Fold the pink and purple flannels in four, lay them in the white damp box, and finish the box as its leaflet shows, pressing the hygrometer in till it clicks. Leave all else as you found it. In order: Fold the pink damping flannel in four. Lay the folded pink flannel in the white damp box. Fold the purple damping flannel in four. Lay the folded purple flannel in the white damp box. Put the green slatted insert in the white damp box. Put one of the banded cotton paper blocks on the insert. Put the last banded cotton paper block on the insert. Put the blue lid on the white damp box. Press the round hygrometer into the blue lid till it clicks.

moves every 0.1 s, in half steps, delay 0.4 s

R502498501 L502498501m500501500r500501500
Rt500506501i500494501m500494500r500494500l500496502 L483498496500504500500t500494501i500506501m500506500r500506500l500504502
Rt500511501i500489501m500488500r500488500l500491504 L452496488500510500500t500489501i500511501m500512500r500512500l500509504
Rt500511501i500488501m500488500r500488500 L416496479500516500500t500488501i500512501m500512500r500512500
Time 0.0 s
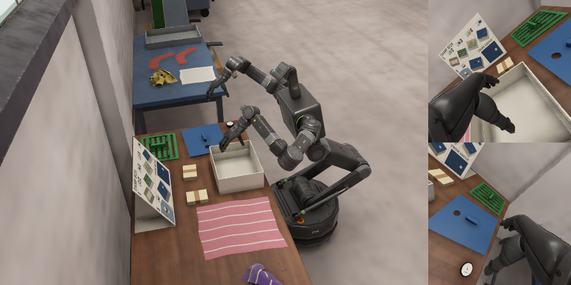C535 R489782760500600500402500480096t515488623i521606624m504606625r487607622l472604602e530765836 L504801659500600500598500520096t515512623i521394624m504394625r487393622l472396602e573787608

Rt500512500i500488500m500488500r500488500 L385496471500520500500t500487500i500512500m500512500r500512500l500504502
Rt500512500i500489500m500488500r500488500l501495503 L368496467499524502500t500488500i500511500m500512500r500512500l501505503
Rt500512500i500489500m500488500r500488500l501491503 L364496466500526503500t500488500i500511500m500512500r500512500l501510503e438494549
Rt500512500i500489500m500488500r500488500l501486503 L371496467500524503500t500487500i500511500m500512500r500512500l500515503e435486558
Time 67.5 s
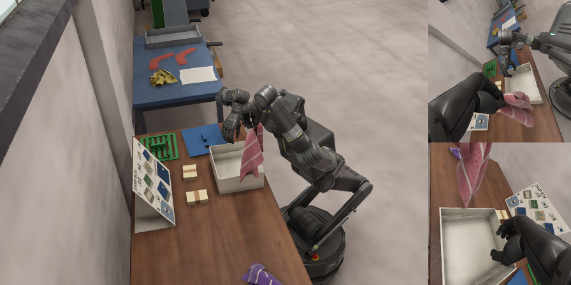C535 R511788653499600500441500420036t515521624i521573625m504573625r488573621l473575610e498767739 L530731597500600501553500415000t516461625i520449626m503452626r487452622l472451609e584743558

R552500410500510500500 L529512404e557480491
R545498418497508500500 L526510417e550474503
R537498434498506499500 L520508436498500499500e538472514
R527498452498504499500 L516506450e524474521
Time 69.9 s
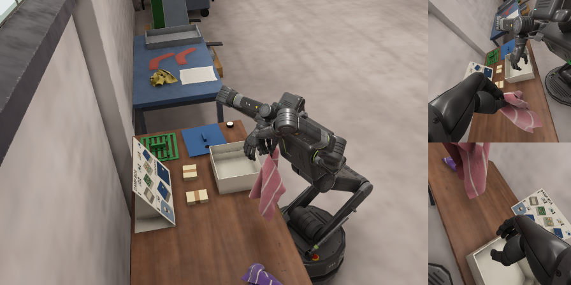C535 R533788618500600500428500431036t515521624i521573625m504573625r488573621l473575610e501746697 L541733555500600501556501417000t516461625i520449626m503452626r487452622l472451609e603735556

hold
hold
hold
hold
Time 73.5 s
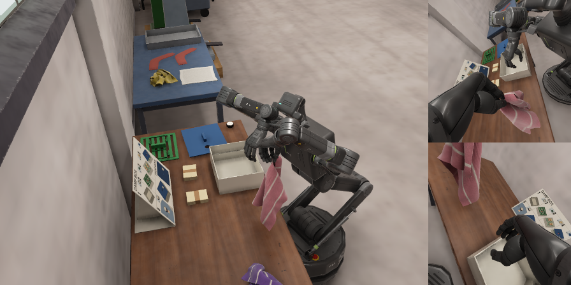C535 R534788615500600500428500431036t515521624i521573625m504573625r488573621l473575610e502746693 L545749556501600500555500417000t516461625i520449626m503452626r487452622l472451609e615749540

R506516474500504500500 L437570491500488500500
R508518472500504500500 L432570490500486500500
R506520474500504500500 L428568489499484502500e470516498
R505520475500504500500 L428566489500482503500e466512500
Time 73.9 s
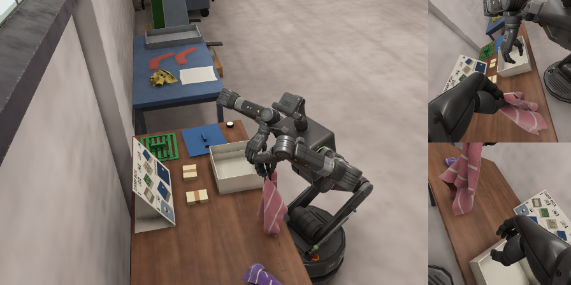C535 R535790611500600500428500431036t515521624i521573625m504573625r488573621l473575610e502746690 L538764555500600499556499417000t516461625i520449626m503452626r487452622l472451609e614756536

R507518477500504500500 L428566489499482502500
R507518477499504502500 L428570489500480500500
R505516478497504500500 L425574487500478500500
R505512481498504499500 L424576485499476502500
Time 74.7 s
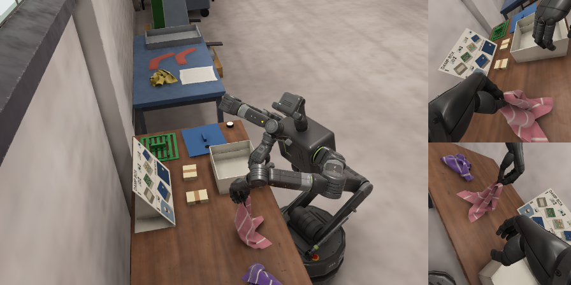C535 R537799599500600500424500435036t515521624i521573625m504573625r488573621l473575610e505748676 L508796549501600500575499434000t516461625i520449626m503452626r487452622l472451609e596766535

R504510485 L429574485499476502500
R505508488 L435568487499480502500
R502506491 L444560492499484502500e445528525
R502504494 L457544495499488502500
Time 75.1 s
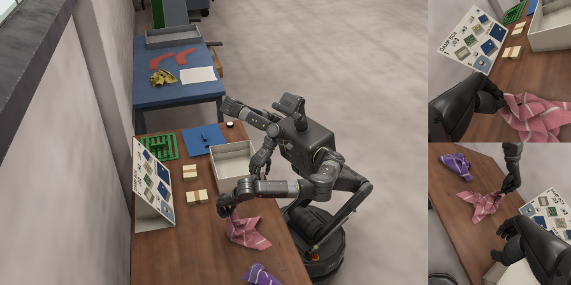C535 R538801595501600500422501437036t515521624i521573625m504573625r488573621l473575610e507748672 L492812545501600500586500448000t516461625i520448626m504452626r487452622l472451609e586772538

R503504497 L471530497499492502500
Re504496498 L486514498
L496504502
hold
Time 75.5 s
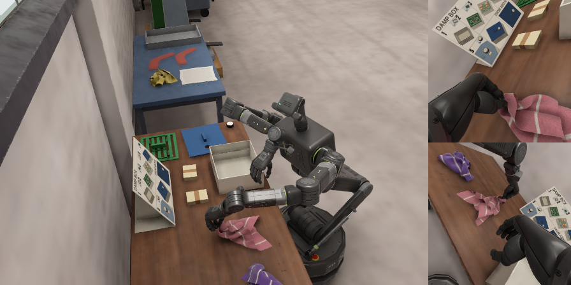C535 R538803593500600500422500438036t515521624i521573625m504573625r488573621l473575610e508749670 L480825542501600500591500459000t516461625i520448626m504452626r487452622l472451609e578777541

hold
hold
hold
hold
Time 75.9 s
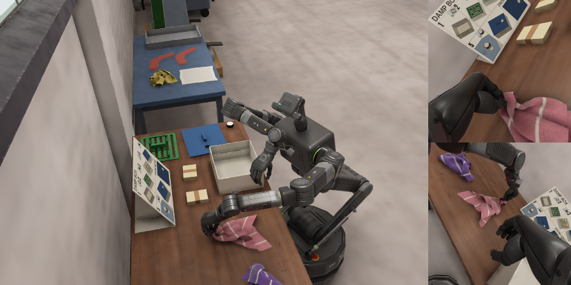C535 R539804592500600500422500438036t515521624i521573625m504573625r488573621l473575610e508748669 L476829541500600500593500462000t516461625i520448626m504452626r487452622l472451609e574779543

L503496503
hold
L502496501
hold
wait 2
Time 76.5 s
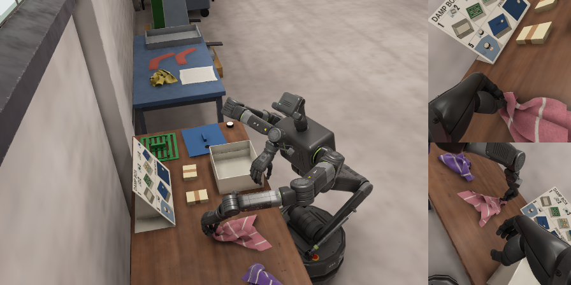C535 R539804592500600500422500438036t515521624i521573625m504573625r488573621l473575610e508748669 L476829542500600500593500462000t516461625i520448626m504452626r487452622l472451609e574779543

L502494504t501479492i500510496m501504498r500498500l500498500
L502492504t500494497i500498499m500493500r499490501l498492501
L502488501t499512499i500484500m500481501r499481500l499481501
L502488501t498518499i500482499m500479499r500479500l500480500
L500484503t499520500i500482499m501481499r501485499
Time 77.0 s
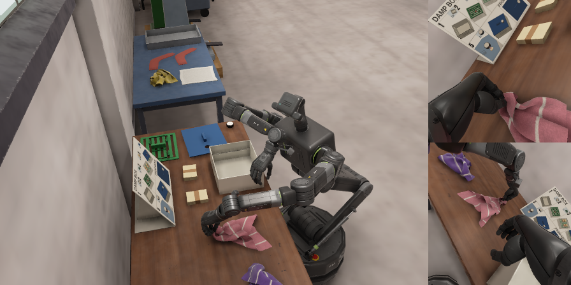C535 R539804592500600500422500438036t515521624i521573625m504573625r488573621l473575610e508748669 L476829541500600500593500462000t516461625i521448626m504452626r487452622l472450609e574779543

L503478503t499511500i500491499m500491499r501492499l501492499
L508466496t500504500i500497500l501495499
L519454487r500498500
R502498504497502500500 L535442477
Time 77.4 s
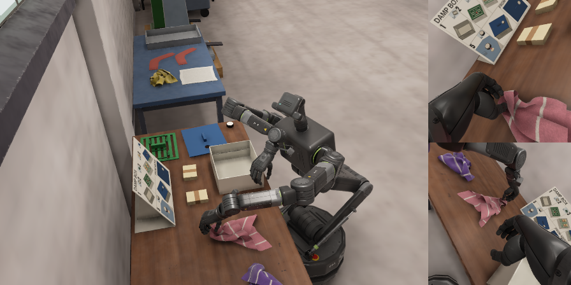C535 R539804592500600500422500438036t515521624i521573625m504573625r488573621l473575610e508748669 L476827541500600500593500462029t515475624i521431625m504431625r487431622l471430610e574778543

L554436473500498500500
L583446470e578470464
Re498504499 L610460469e605472455
L628474469501498498500e622484454
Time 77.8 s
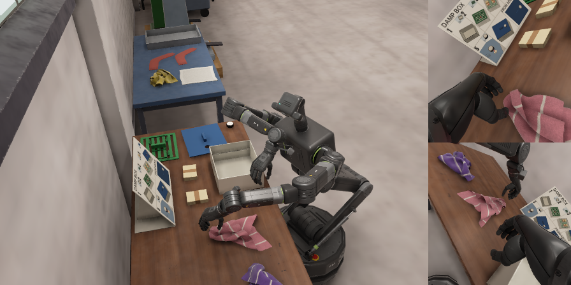C535 R539804592500600500422500438036t515521624i521573625m504573625r488573621l473575610e508748669 L479820539500600500593500462037t515479624i521427625m504427625r487427621l472425609e575776543

L638480470501496498500e633494460
L642480471
L641482472500496500500
L639482471
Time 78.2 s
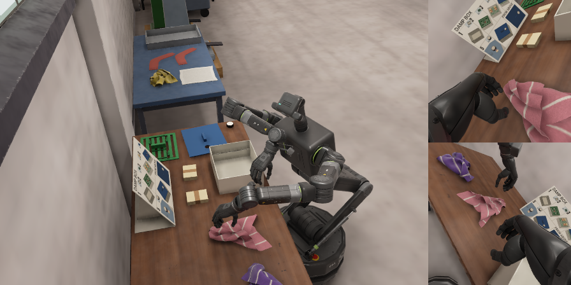C535 R539804592500600499421500438036t515521624i521573625m504573625r488573621l473575610e508748669 L497811533499600499593500463037t515479624i521428625m504427625r487427622l472425609e591770536

L634482471500498497500
L613484475500498497500
L585488483e569522505
L550492490
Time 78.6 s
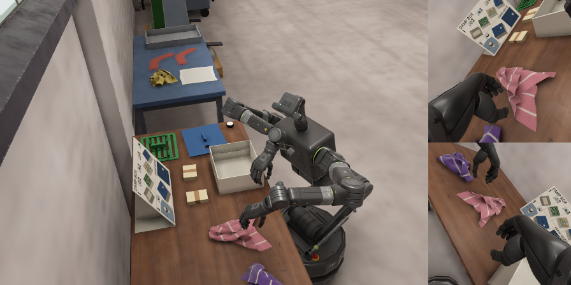C535 R539804592500600499421500438036t515521624i521573625m504573625r488573621l473575610e508748670 L525808527499600500594501466037t515479624i521428625m504427625r487427622l472425609e619771529

L523494498
hold
hold
hold
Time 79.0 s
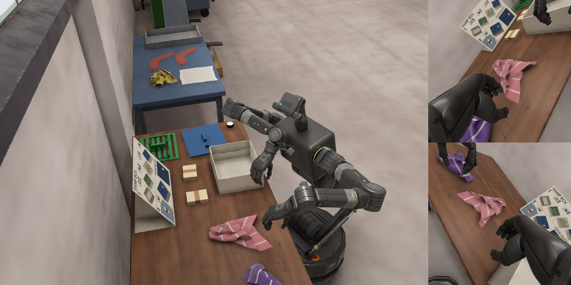C535 R539804592500600499421500438036t515521624i521573625m504573625r488573621l473575610e508748670 L546805522499600499594500467037t515479624i521428625m504427625r487427622l472425609e639778529

hold
hold
hold
R489510485500504500500t500502500r500499500l500498500 L492508506500512500500
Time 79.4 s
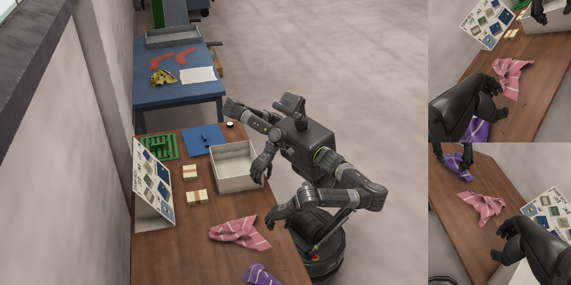C535 R539804592500600499421500438036t515521624i521573625m504573625r488573621l473575610e508748670 L548805521500600500594500467037t515479624i521428625m504427625r487427622l472425609e641778529

R476524467500508500500t500508499i500497500m500499500 L481522510500528500500
R464538449503510500500t500502500i500499500m500500501 L470536511500542500500
R457544440502512501500t500508499i500496500m500498500r500499500 L464542514500552500500
R452548436500514500500t500497500i500500501e495564444 L462544517500556500500
R453548437499514502500t500497501m500499500e489584441 L463544519500556500500
R458552444499514502500i500501500e494578448 L466548516500550500500e456504497
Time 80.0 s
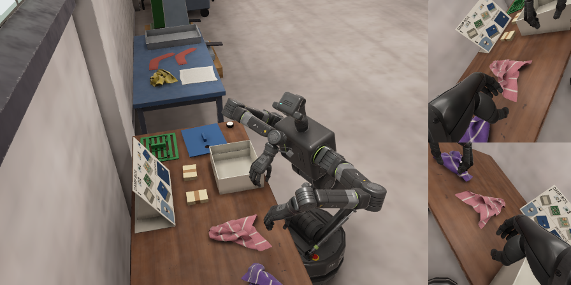C535 R537806589500600499420500441034t515524624i521572625m504573625r488572621l473574610e508750667 L546807522500600500591500459037t515479624i521428625m504427625r487427622l472425609e638778529

R466556453499512502500e500570456 L473552514500542500500
R480562470t500499500e496570468 L484560510500526500500
R493566486e490574478 L492566506500512500500
R498558496e490564487 L497558503
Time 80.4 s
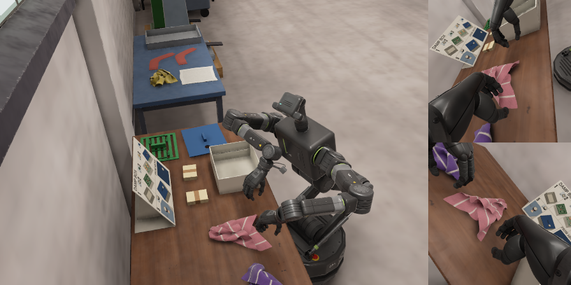C535 R527816576500600501415501448030t515525624i521571626m504571625r488571621l473573610e507762657 L538817525500600500570500428037t515479624i521428625m504427625r487427622l472425609e625778527

R504548498 L502548504
R504536498 L502534504500500500500
R504522498 L502522501
R503510500
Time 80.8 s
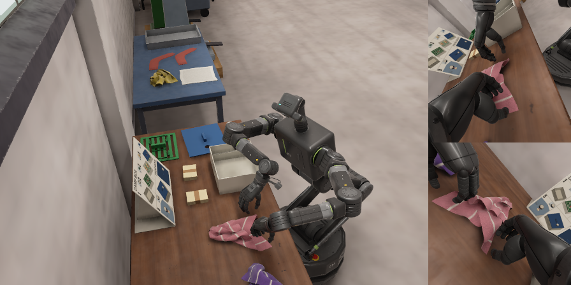C535 R522829568500600501412500453033t515523625i521570625m504571625r488571621l473573610e506776650 L534829526500600500553500415037t515479624i521428625m504427625r487427622l472425609e617781526

hold
hold
L500500503
hold
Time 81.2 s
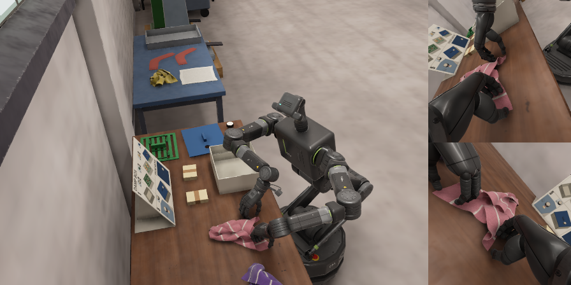C535 R523837567500600500412500452033t515523624i521571625m504571625r488571621l473573610e506783649 L534837527500600500553500415037t515479624i521428625m504427625r487427622l472425609e617784526

R499500502502502494500 Li500499500
R499498502506500487500
R497496500510504482500 L502500501
R498496499510512479500i501501500
R501496498509524484500 Lm501499501
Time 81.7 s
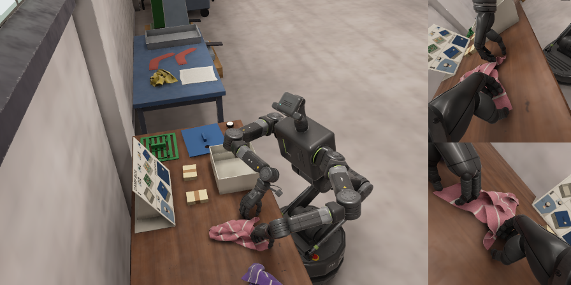C535 R523837567500600500412500453033t515523624i521570625m504571625r488571621l473573610e506783648 L534837527500600501553501415037t515479624i521428625m504427625r487427622l472425609e617785526

R504498498505532488500
R505498497502534494500 Li499499501
R505500497501536498500i500501501
R505500497502538501500
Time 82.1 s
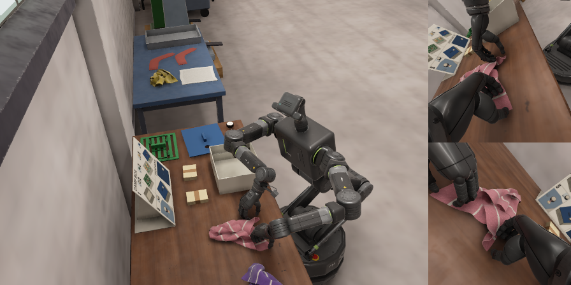C535 R523837567513599506409514461033t515523624i521570625m504571625r488571621l473573610e507785647 L534837527500600501553501415037t515479624i521427625m504427625r487427622l472425609e617785526

R505500497502538501500
R504502498500534503500e530498473 Li500499500
R504502498501530508500
R506504500500522516500 Lm499500500
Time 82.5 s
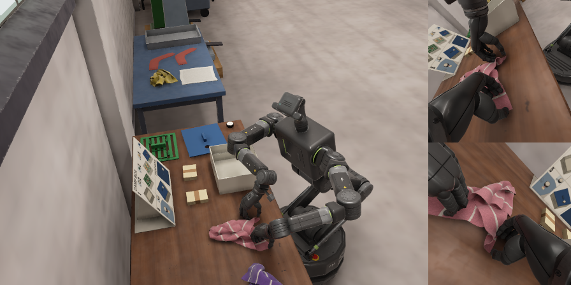C535 R524836565515599503403516481033t515523624i521571625m504571625r488571621l473573610e510785643 L534837526500600501553501415037t515479624i521427626m505427626r487427622l472425609e617785526

R507506501502512523500
R506506502502506520500
Ri499502500 Li501499500
hold
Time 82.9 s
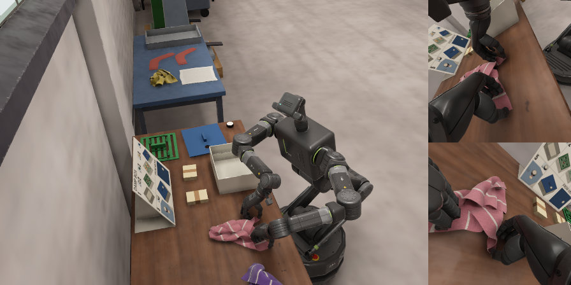C535 R524837564509600500401509505033t515523624i521570626m504571625r488571621l473573610e518785638 L534837526500600501553501415037t515479624i521427626m504427626r487427622l472425609e617785526

Li501500500
hold
Rt500503500i500498500m500497500r500498500l500498500 Lt500498500i500503500m500503500r500503500l500503500
Rt500505500i500495500m500495500r500496500l500496500 Lt500495500i500505500m500505500r500505500l500506500
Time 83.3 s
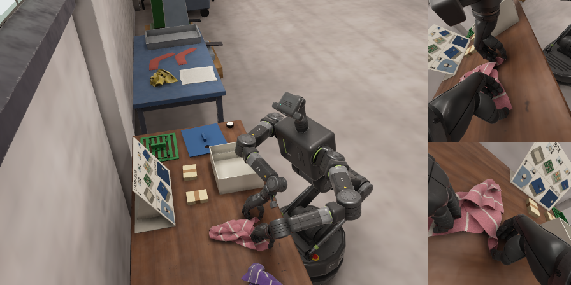C535 R524837564500600500400500508033t515523624i521570625m504571625r488571621l473573610e520784636 L534837526500600501553501415037t515479624i521427625m504427625r487427622l472425609e617785526

Rt500505500m500495500r500496500 Li500505500m500505500r500505500
Rt500505500i500495500m500495500r500496500l500495500 Lt500496500i500505500m500505500r500505500l500505500
Rt500505500i500495500m500495500r500496500l500495500 Lt500496500i500505500m500505500r500505500l500505500
Rt500505500i501495500m500495500r500496500l500494499 Li500505500m500505500r500505500l500505500
Rt500505500i501494500m500495500r500496500l500494499 Lt500496500i500506500m500505500r500505500l500505500
Rt500505500i500494500m500495500r500496500l500494500 Lt500496500i500506500m500505500r500505500l500505500
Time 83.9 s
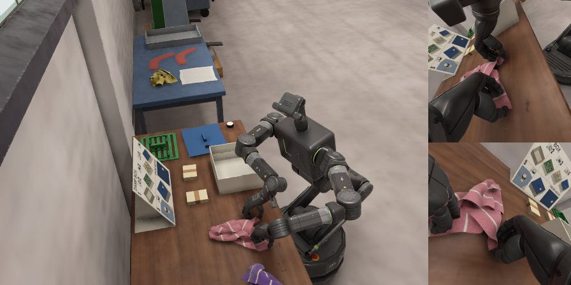C535 R524837564500600500400500508025t515527625i520567625m504566625r488567621l473570610e520784636 L534837527500600501553501415028t515475624i521431625m504432625r487432622l472431609e617785526

Rt500505500i500494500m500495500r500496500 Lt500496500i500506500m500505500r500505500l500505500
Rt500506500i500494500m500495500r500496500l500495500 Lt500496500i500506500m500505500r500505500l500505500
Rt500506500i500493500m500495500r500496500l500494500 Lt500495500i500506500m500505500r500505500l500505500
Rt500506500i500493500m500494500r500496500l500494500 Lt500495500i500506500m500505500r500505500l500505500
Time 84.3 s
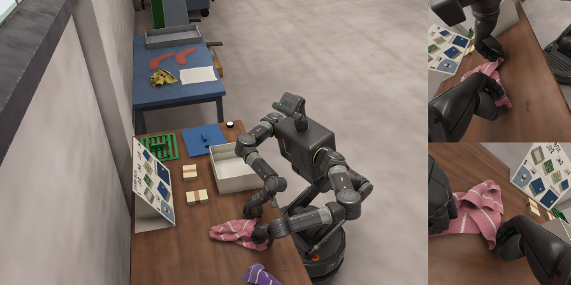C535 R524837564500600500400500508016t515531625i521562626m504561625r488563621l472563609e520784636 L534837527500600501553501415020t515472624i521436626m504437625r487437622l472436609e617785526

Rt500506500i500492499m500494500r500496500l500495500 Lt500495500i500506500m500505500r500505500l501505500
Rt500507500i500492498m500494500r500495500l500494500 Lt500495500i500506499m500505500r500505500l501505500
Rt500508499m500495500r500495500 Lt500494500i500507498m500506500r500505500l500505500
Rt501505498i499495498m500499499r500494500 Lt500493500m500506500r500505500l500504500
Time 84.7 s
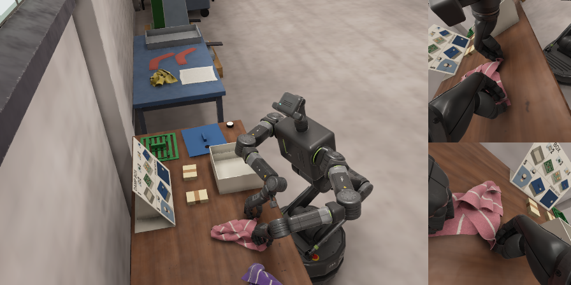C535 R524837564500600500400500508004t515537625i521556626m504555626r488558621l472557609e520784636 L534837527500600501553501415009t515467624i521444626m504443625r487443622l472442609e617785526

Rt502514496i498491497m501496498r500494500 Lt500496499i499502499m500501499
Rt503522492i498487495m501494497 Lt501487496i499507498m501503498
Rt504527490i498486494m501493497 Lt502479492i498511496m501505497
Lt503475490i498514494m501507497
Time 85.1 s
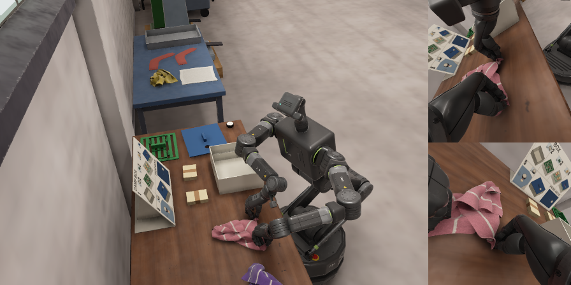C535 R524837564500600500400500508000t514540626i522551626m504548626r488552622l472549610e520784636 L534837527500600501553501415000t515464625i522449626m503449626r487450622l472449609e617785526

hold
hold
hold
Lt504477491
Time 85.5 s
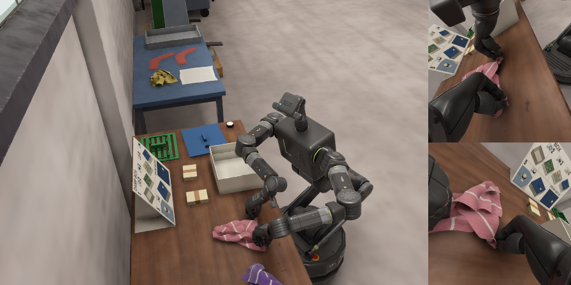C535 R524837564500600500400500508000t512544625i520547625m504549626r488547622l472549609e520784636 L534837527500600500553500415000t514462625i521450626m504450625r487453622l472451609e617785526

L500500503
R502500504
R502498504500498500500 L500496503
R502490504500492500500 L502488501
R503480505500484500500 L503478503
R504466508500476500500 L503466503
R504458511500470500500 L503458503e497482503
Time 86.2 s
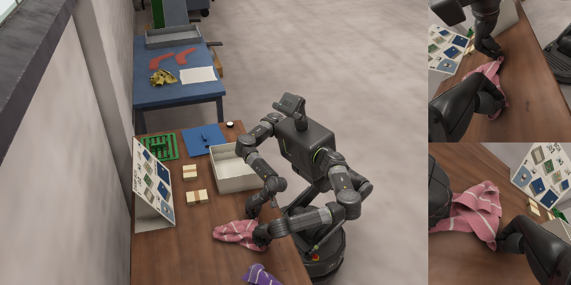C535 R524837564500600500400500508000t511543625i518548625m504549626r488547622l472549609e520784636 L534837526500600500553500415000t513461625i517449626m504450625r487453622l472451609e617785526

R502456510500468500500 L502456501
R504458508500468500500 L502458501498500499500
R502466507500472500500 L502466501
R503472505498478499500t504500500i503502501m500501499r500504500l501504500 L502470501
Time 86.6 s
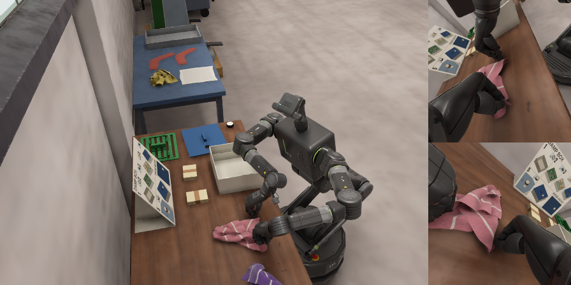C535 R525832565500600501400500492000t511543625i518548625m504549627r488547622l472549609e517780639 L534832526500600500553500415000t513461625i517449626m504450625r487453622l472451609e617783526

R502482504497488500500i503503501
Rt503499499m499501499
R500498503500500500500
Rt502501499
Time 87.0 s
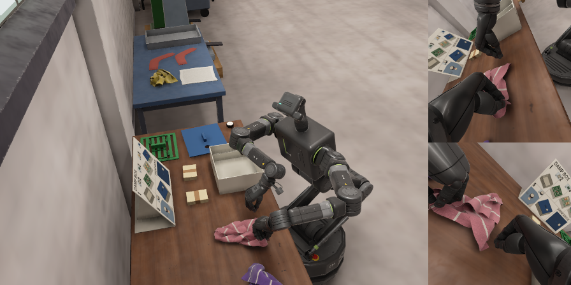C535 R525825566500600501403500474000t511543625i518548625m504549627r488547622l472549609e514777643 L535825526501600500553500415000t513461625i517449626m504450625r487453622l472451609e617780527

Rt502503499
Ri501502500m501499499 L500496503
hold
hold
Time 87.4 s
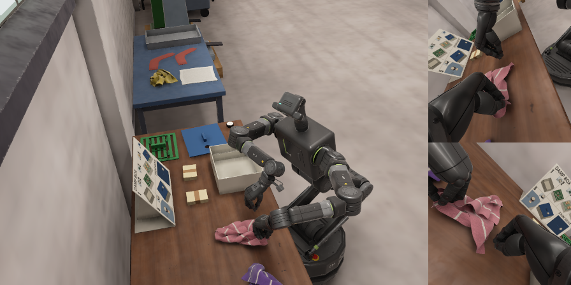C535 R525824566500600500404500471000t512541624i521549625m503551626r488551622l473553609e513776644 L535824526501600500553500415000t513461625i517449626m504450625r487453622l472451609e617780527

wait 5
Ri501504501
Rt502502499
hold
hold
Rt501504499i500503501m500498500
hold
hold
Rt501502499m500499499
Ri501502500
hold
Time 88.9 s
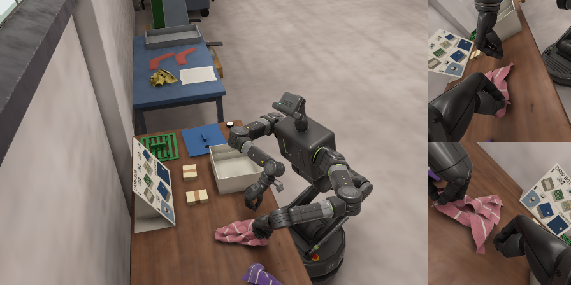C535 R525824566500600500404500471000t512541624i522548625m504551626r488551622l473553609e513776644 L535824526501600500553499415000t513461625i517449626m504450625r487453622l472451609e617780527

Rt502504499
Ri500502500
hold
hold
hold
Ri501503501
hold
hold
Rt501503499i500502500
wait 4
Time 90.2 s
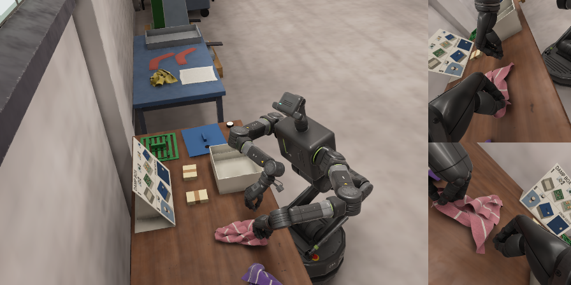C535 R525824566500600500404500471000t513542624i522549625m504551625r488551622l473553609e513776644 L535824526501600500553499415000t513461625i517449626m504450625r487453622l472451609e617780527

hold
hold
hold
hold
hold
hold
hold
hold
hold
hold
hold
hold
hold
hold
Ri501503501
hold
hold
hold
Ri500502500
hold
Ri500502500
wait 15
Ri501503500
hold
hold
hold
hold
hold
hold
hold
hold
hold
R500492503 L502492504499500502500
R502480504e504504498 L502480504e501514498
R502464504499500502500e507506498 L505462504499500502500e498516499
R503452505e511502499 L505450504e495508503
R503444505e517496499 L502442504499500502500e486500507
R502444504e520486501 L500444503e485488511
